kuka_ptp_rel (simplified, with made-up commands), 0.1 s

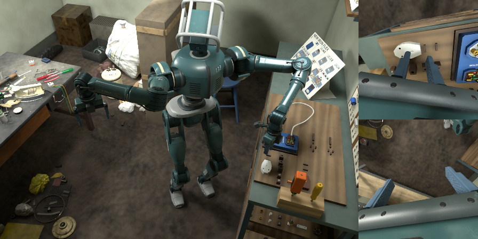R joints 113 13 70 106 64 97 55, 164 -571 345, 0 0 -100, 0 100 0, 110. L joints 107 46 -124 108 -86 63 -95, 447 211 116, 5 -4 -100, -46 89 -6, 33. Torso joints 431. Base. Camera 1193 -546 1253, -68 25 -69, 35 94 0

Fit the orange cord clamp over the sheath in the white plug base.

L: PTP_REL {A1 -0.63, A2 -0.08, A3 0.39, A4 -1.80, A5 0.09, A6 -0.61, A7 8.11}
